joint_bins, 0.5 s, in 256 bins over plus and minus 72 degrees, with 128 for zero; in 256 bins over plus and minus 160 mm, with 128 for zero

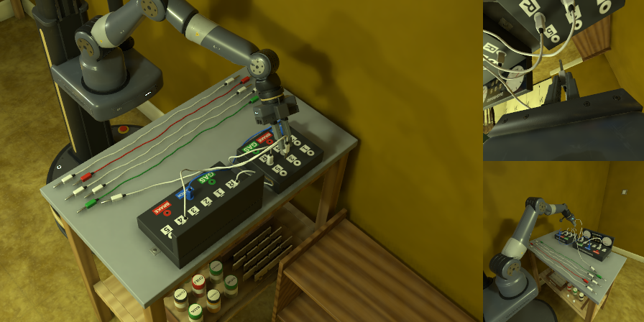R joints -15 53 45 -23 51 39, 775 120 968, 59 -15 -79, 25 97 0, 13. Torso joints 421. Base. Camera 1470 -730 2144, -47 46 -75, 68 73 2

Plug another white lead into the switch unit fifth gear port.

128 133 135 124 118 134 0 128 128 128 128
